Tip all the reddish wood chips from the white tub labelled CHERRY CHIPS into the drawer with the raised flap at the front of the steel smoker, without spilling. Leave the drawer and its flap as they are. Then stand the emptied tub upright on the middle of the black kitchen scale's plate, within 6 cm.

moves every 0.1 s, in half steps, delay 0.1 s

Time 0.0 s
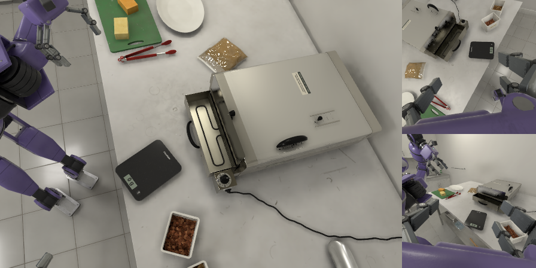C566 R417666254546517587584522451128e337722202 L429659379552580469447502415128e388667459

hold
L505502491500502500500
L516506480500504500500
L534512457498508500500
L552520433496514498500
L566526414496518498500
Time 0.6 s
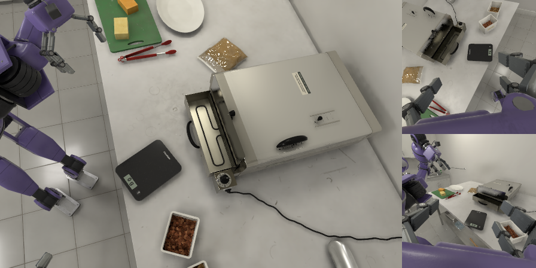C566 R417666254546517587584522451128e337722202 L434661373551579466443502418128e391665458

L573530401494522497500
L575532395492526497500
L573532395492528497500
L573532395492530497500
L571534393489532495500
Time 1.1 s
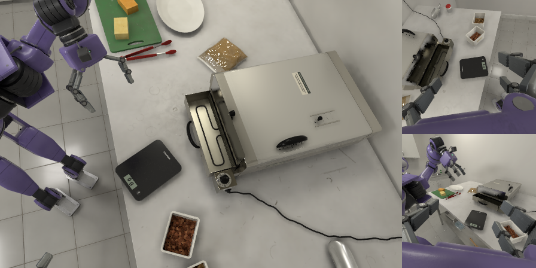C566 R417666254546517587584522451128e337722202 L453669345542577452426499433128e410660450

L569536393489532495500
L569536393489532495500
L568538391489534495500
L566542392489534495500e576518435
L565544394490534497500
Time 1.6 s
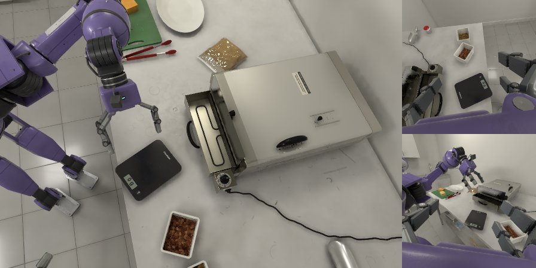C566 R417666254546517587584522451128e337722202 L472680316526572435409496459128e433662435

L563544394489534495500
L561550394489532495500
L561552394490530497500
L559556396490530497500e559550402
L555562397490530497500e549552399
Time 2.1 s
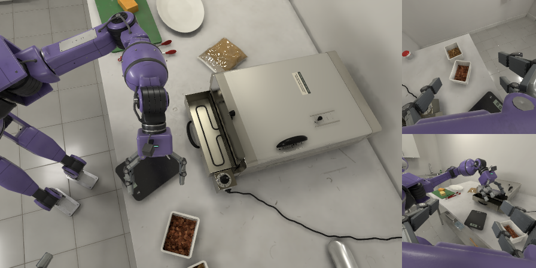C566 R417666254546517587584522451128e337722202 L488693287505566425401496490128e453672412

L553570401492528497500
L552578407491526495500
L547588419492522497500
L540598436494520497500
L531598461494516497500
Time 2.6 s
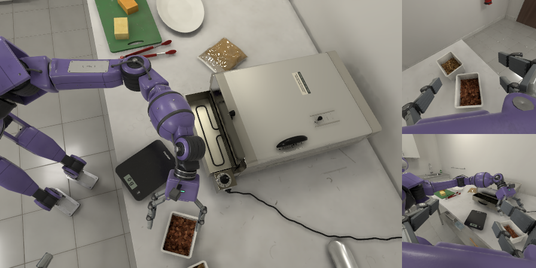C566 R417666254546517587584522451128e337722202 L501714263486561422401498517128e463688383

L521588486496510498500
L512564503498504498500
L507540507
L503522508
hold
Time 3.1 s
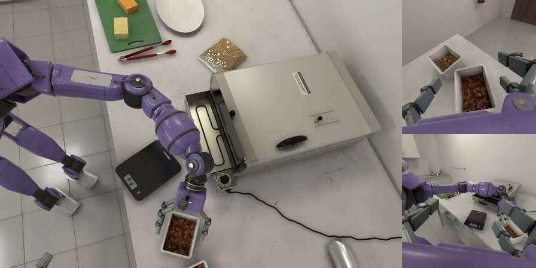C566 R417666254546517587584522451128e337722202 L506732260481559421403500524128e463700373

hold
L502502500
L504514502
L504532502
L504556502
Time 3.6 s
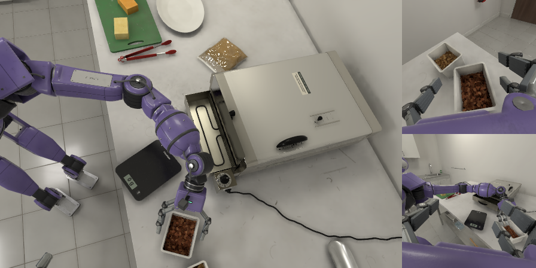C566 R417666254546517587584522451128e337722202 L506735261481559422403500524128e463701374

L502572500
L500572500500498500500
L500558500
L500538502
L500524500
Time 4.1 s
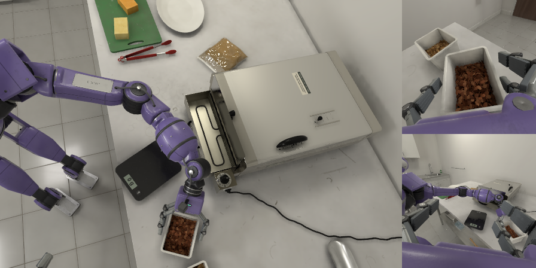C566 R417666254546517587584522451128e337722202 L506752261481559421403500523128e462710372

hold
L500502500
hold
hold
L500500500500500500460
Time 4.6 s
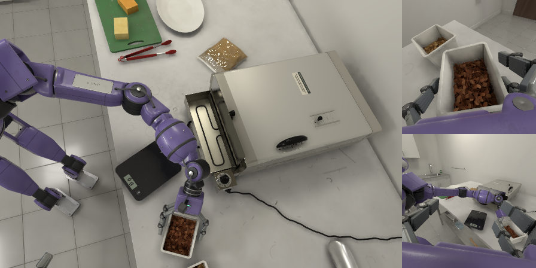C566 R417666254546517587584522451128e337722202 L506754261482559421403500523128e461712372

hold
hold
hold
hold
hold
